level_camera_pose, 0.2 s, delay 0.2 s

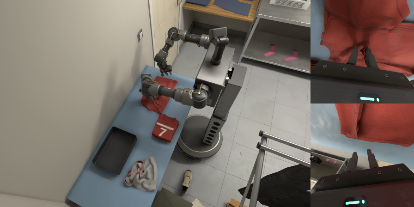R 45 1495 1250, 33 93 15, -94 32 10, 29. L -115 1540 986, 22 97 -10, 41 0 91, 24. Base. Camera 1573, -5 85 52, 100 6 0
R511874563533593515406532510029 L471885497522597490541500591024 B500500500

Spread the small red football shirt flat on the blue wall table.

R505870563525596511408520534034 L467884498518598492541500591024
